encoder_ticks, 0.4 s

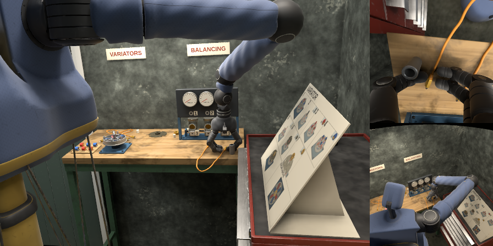R joints 86 51 -116 101 -55 -11 27, 738 -350 2, 12 5 -99, -35 94 1, 16, tips 0 -19 158, 15 20 158, -15 19 160. Torso joints 861. Base. Camera -548 -873 579, 83 47 -30, 47 -88 -7
3030,2628,727,3196,1423,1923,2352,16,0,-19,158,15,20,158,-15,19,160,861,0,0,2048

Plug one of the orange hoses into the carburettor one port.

3028,2629,726,3197,1425,1919,2352,6,0,-15,159,15,15,160,-15,11,160,860,0,0,2048
